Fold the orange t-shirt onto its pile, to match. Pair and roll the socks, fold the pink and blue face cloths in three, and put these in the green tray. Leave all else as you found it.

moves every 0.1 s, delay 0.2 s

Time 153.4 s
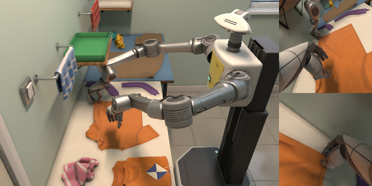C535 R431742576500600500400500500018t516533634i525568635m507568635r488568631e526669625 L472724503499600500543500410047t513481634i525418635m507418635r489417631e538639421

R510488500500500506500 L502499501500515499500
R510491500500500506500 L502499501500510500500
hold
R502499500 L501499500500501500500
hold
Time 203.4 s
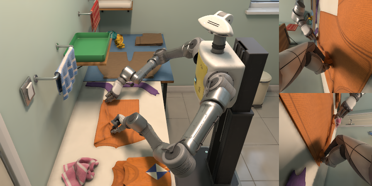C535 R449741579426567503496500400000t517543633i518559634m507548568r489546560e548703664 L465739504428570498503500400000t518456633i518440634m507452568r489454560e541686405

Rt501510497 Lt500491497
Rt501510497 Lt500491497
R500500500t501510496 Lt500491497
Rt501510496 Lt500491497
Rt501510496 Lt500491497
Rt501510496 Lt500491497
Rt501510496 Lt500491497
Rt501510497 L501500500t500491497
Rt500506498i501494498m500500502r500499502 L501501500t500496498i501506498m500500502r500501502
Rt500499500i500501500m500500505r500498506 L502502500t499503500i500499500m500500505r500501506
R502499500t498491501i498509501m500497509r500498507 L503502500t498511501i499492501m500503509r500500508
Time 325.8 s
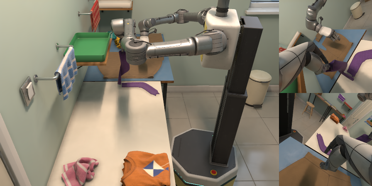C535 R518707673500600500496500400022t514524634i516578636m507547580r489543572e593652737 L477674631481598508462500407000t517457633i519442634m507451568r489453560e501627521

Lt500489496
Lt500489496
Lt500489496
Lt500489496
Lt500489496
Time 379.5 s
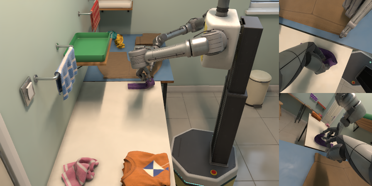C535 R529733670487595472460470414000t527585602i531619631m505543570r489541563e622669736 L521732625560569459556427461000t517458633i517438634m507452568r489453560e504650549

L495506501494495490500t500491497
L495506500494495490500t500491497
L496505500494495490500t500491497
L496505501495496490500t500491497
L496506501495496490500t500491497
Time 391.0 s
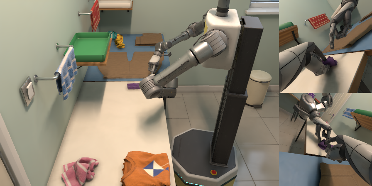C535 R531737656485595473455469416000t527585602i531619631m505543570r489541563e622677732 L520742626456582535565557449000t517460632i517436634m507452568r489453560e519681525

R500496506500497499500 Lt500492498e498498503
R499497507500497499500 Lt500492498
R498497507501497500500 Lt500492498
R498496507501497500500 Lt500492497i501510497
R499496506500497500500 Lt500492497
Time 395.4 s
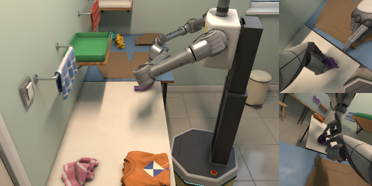C535 R529734665488595472464469412000t527585602i531619631m505543570r489541563e619670736 L523728626531595492591468474000t517461634i518439635m507452567r489453560e511669535

L491501498498495489500t501488496
L491501498498495489500t501488496
L492501498498495488500t501488496
L492501499498495488500t501488496
L492501499499495489500t501488496
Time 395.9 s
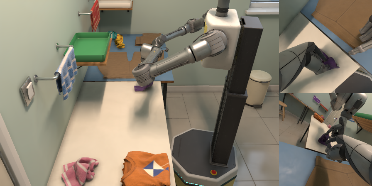C535 R529734665488595472464469412000t527585602i531619631m505543570r489541563e619670736 L519728626551586492584449484000t517461634i518439635m507452567r489453560e510668536

L492502498499495489500t501488496
L491502498498495489500t501488496
L492502498498495489500t501488496
L493503498499496489500t501488496
L494504498500496489500t501488496
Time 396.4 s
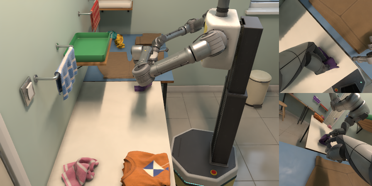C535 R529734665488595472464469412000t527585602i531619631m505543570r489541563e619670736 L515729626568573494573431494000t517461634i518439634m507452567r489453560e510668537

L494505499500497490500t501488496
L494505499500497490500t501488496
L494505498500497490500t501488496
L495505498500496489500t501488496
L495505499500496489500t501488496
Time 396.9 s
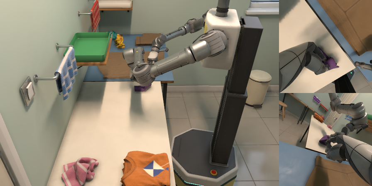C535 R529734665488595472464469412000t527585602i531619631m505543570r489541563e619670736 L512731626582558499558418499000t517461634i518439634m507452567r489453560e511669539

L495506498500497490500t501488496
L495505498500497490500t501488496
L496504498501497491500t501488496
L498502499501498495500t501488496
Lt501488496
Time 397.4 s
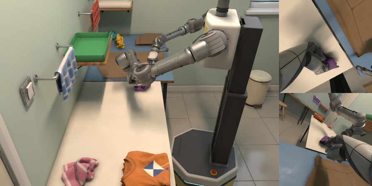C535 R529734665488595472464469412000t527585602i531619631m505543570r489541563e619670736 L509734626591540504540408502000t517461634i518439634m507452567r489453560e512671544

Lt501488496
Lt501488496
Lt501488496
Lt501488496
Lt501488496
Lt501488496
L501499498500499500500t501488496
L500500495500496500500t501488496
L499500492500493500500t501488496
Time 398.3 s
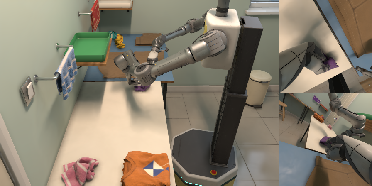C535 R529734665488595472464469412000t527585602i531619631m505543570r489541563e619670736 L509734626592538505538408502000t517461634i518439634m507452567r489453560e513672545

L499500491500491499500t501488496
L500500492500491499500t501488496e500500487
L500500492499492500500t501488496e500499487
L500500493499492500500t501488496
L500501492500492501500t501488496
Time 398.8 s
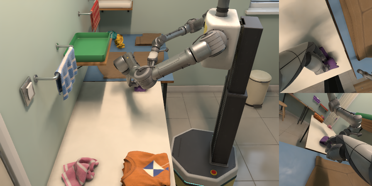C535 R529734665488595472464469412000t527585602i531619631m505543570r489541563e619670736 L508734623591537517537407507000t517461634i518439634m507452567r489453560e513673538

L500501492500492501500t501488496
L499502492500492501500t501488496
L499502493500492501500t501488496
L500502492499492502500t501488496
L500501493499493501500t501488496
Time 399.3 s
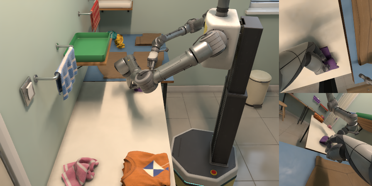C535 R529734665488595472464469412000t527585602i531619631m505543570r489541563e619670736 L507735620587539530537408513000t517461634i518439634m507452567r489453560e514675530

L500500496500496501500t501488496
Lt501488496
Lt501488496
Lt501488496
R499499496500499500500 L502499499t501488496
R496498489 Lt501488496
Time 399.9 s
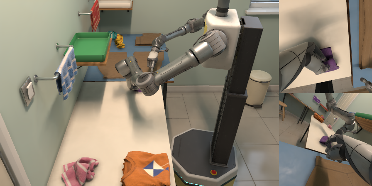C535 R529734665488595472464469412000t527585602i531619631m505543570r489541563e619670736 L507736619583541537537409517000t517461634i518439634m507452567r489453560e515676525

R494498484500499500500 L502500499500501500500t501488496
R492498481500498500500 L503500499t501488496
R492498481 L504500500500501501500t501488496
R492497481500498501500 Lt501488496
R493498481 L503499499500501501500t501488496
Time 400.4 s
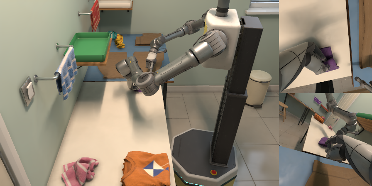C535 R526734658489595471466469411000t527585602i531619631m505543570r489541563e614672734 L508736619584541536538409517000t517461634i518439634m507452567r489453560e515676525

R493501482500499500500 L503499499500501501500t501488496
R494503483500499500500 L503499499499502502500t501488496
R493504483500498500500 L503499500499502503500t501488496
R493504483 L503499500t501488496
R493504483500498500500 L503500499499501502500t501488496
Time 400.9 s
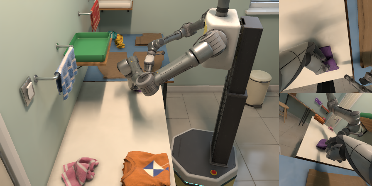C535 R522734649490595471469469410000t527585602i531619631m505543570r489541563e608677730 L509737619583544533541410516000t517461634i518439634m507452567r489453560e515676525

R494504485 L503500499499502502500t501488496
R496507490 L502499500499502502500t501488496
R499510495 L502499500499501502500t501488496
R500511496 L502499499499501503500t501488496
R499512497 L502499499t501488496
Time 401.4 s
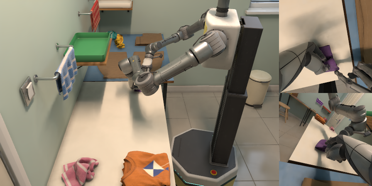C535 R519738643491595470471469410000t527585602i531619631m505543570r489541563e602681725 L510737619583547530544412517000t517461634i518439634m507452567r489453560e515675525

R499514498 Lt501488496
R500514498 Lt501488496
Lt501488496
Lt501488496
Lt501488496
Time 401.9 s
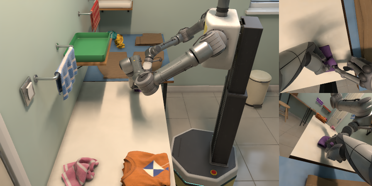C535 R518745642491595470471469410000t527585602i531619631m505543570r489541563e601684722 L510737619582550529547413517000t517461634i518439634m507452567r489453560e515675525

Lt501488496
R500500499i499499501 Lt501488496
Lt501488496
R500500499501500500500 L501498499500500501500t501491497i501508498m500500502r500501502
L501496499t500497499i500502500m500501507r500502506
R501499500501501501500 L501496499t499505500i499495500m500503508r500502507
L501496499t499509500i499492500m500501509r500501506
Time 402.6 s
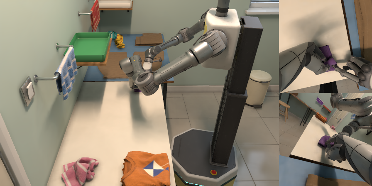C535 R518745642491595470471469410000t527585602i531619631m505543570r489541563e601685722 L510737619582550529547413517000t517461634i518438635m507452568r489453561e515675525

Ri500499500 L495493497499500504500t499509500i499492500r500501506
L488489495497500510500t499503500i499497500m499499504r500501504
Ri500500499 L489487495496501513500t500502500i500498500
L495488497495503513500
Ri500501500 L498488499496504512500t500503500i500497500
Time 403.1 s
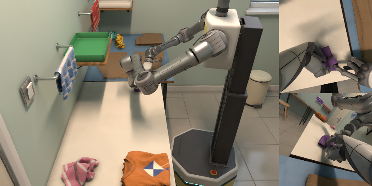C535 R518745642490595471470469410000t527585602i531618631m505543570r489541563e602685722 L507734618578556528553417519012t515469634i516430635m507453579r489456571e514673524

L499488500496504512500t500502500
L499488499496504512500t499503500i499496500
R500499499 L500489499496504512500i500498500
L503491500497504512500t500504500i500497500
L506492502498505513500t500502500
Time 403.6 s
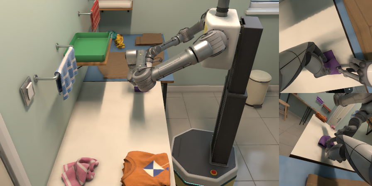C535 R518745642490595471470469410000t527585602i531619631m505543570r489541563e602685722 L504729617564574519572433520015t515471634i517427635m506453580r489456571e511667524

L508493502498505514500t499504500i499496500
L509494502497505514500t500502500i500498500
L509495502497505514500t499504500i499497500
L509495503498505514500t500501500i500499500e497496509
L509495502498505514500t500503500i500496500
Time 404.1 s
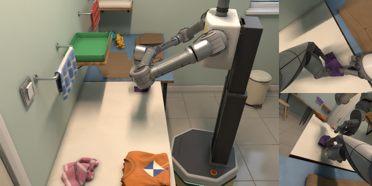C535 R518745642490595471470469410000t527585602i531619631m505543570r489541563e602685722 L506726617545589510587454517022t514476634i516423635m506453580r489456571e509665526

L509495502497505514500t500501500i500498500
L509495502497505514500t500504500i500496500
L509495502498505514500t500502500i500499500
L508497500499506513500t500504500i500497500
L508499498499507513500t500501500i500499500
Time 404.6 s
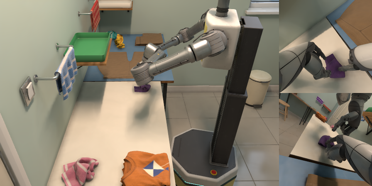C535 R518745642490595471470469410000t527585602i531619631m505543570r489541563e602685722 L509724619521598503597478510027t514479634i516419635m506453580r489456571e508664532

L507501497500507514500t500503500i500497500
L507501497501507514500t500501500i500499500
L507501497501507513500t500504500i500497500e500499503
L507502497500507513500t500501500i500499500e500499505
L507502497500507514500t500504500i500496500e500501505
